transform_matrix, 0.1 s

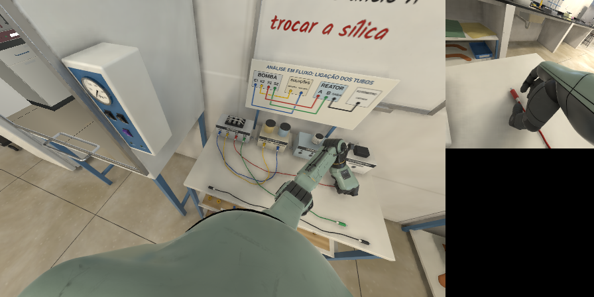R 614 -446 24, 17 -24 -95, -80 -60 0, 19, tips 22 30 129, 23 83 131, 8 53 89, -13 48 80. Base. Camera 101 25 756, 58 21 -79, 34 -94 0
matrix: 0.571 -0.802 0.175 0.614 -0.766 -0.597 -0.240 -0.446 0.297 0.003 -0.955 0.024; gripper: 0.019; thumb: 0.022 0.030 0.129; index: 0.023 0.083 0.131; middle: 0.008 0.053 0.089; ring: -0.013 0.048 0.080
base: 0.000 0.000 0.000

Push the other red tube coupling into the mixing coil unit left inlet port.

matrix: 0.572 -0.802 0.175 0.613 -0.764 -0.598 -0.241 -0.450 0.298 0.004 -0.955 0.022; gripper: 0.018; index: 0.023 0.082 0.131; middle: 0.007 0.053 0.089
